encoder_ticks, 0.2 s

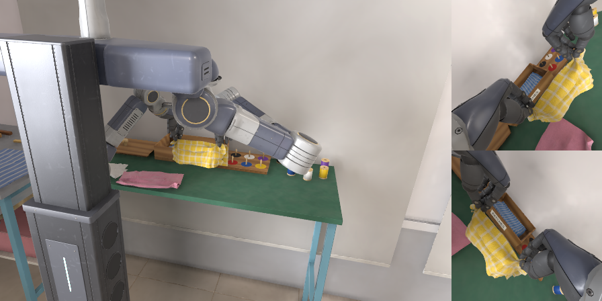R joints 67 65 -89 120 45 -67 31, 463 -181 168, 10 0 -99, 93 35 10, 0, tips 15 36 123, 22 48 125, 5 46 125, -12 47 121, -28 49 109. L joints -22 26 -14 110 -7 -94 13, 461 -13 168, 10 0 -99, -94 33 -10, 0, tips 15 -42 124, 24 -49 125, 5 -46 124, -13 -47 122, -27 -49 109. Torso joints 598. Base. Camera -643 -456 631, 89 20 -40, 24 -97 4
2812,2789,1033,3411,2565,1290,2405,0,15,36,123,22,48,125,5,46,125,-12,47,121,-28,49,109,1795,2339,1893,3298,1967,980,2201,0,15,-42,124,24,-49,125,5,-46,124,-13,-47,122,-27,-49,109,598,0,0,2048

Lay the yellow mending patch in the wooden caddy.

2718,2781,1039,3408,2499,1251,2484,0,17,51,118,20,38,121,4,43,122,-12,47,121,-28,49,109,1847,2315,1919,3334,2000,984,2136,0,18,-60,116,20,-38,121,5,-43,122,-13,-47,122,-27,-49,109,597,0,0,2048
